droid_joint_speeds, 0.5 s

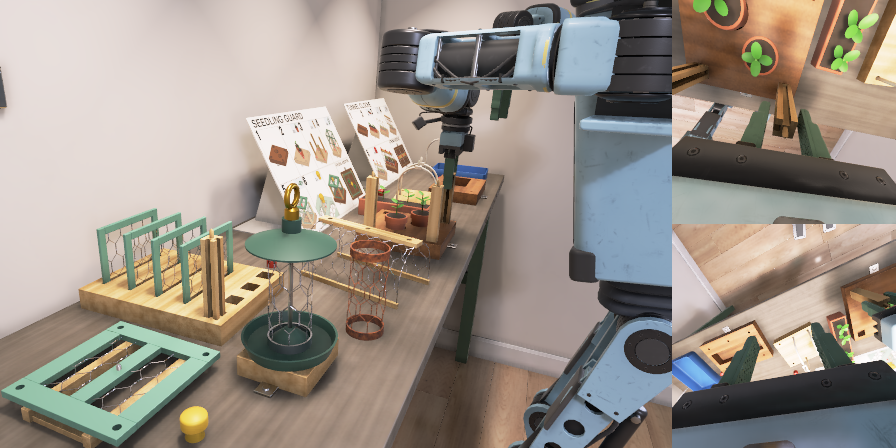R joints 130 66 -108 130 105 -90 61, 330 -290 1121, 0 -1 -100, -1 100 -1, 66. L joints 98 -1 -99 90 88 -80 -76, 366 -91 973, 0 -1 -100, 22 -98 1, 36. Torso joints 506. Base. Camera -33 970 1225, 53 -79 -32, -82 -57 4

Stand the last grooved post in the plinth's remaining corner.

[0.00, -0.01, 0.00, 0.00, 0.00, 0.00, 0.01, 0.40, 0.22, 0.22, 0.16, 0.21, 0.22, -0.17, 0.12, 0.68, 0.000, 0.000, 0.000, 0.000]
